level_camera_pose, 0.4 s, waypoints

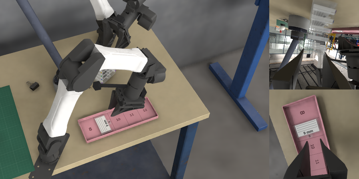R -55 1076 782, -32 94 -10, -32 0 95, 30. L -72 1012 1021, -56 33 -76, 81 0 -59, 50. Camera 1127, 2 77 63, 100 -2 0
R486769446468594490468500595030 L482753505444533424581500441050

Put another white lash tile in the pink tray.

R488762470472596508522498597030 L482753505444533424581500441046
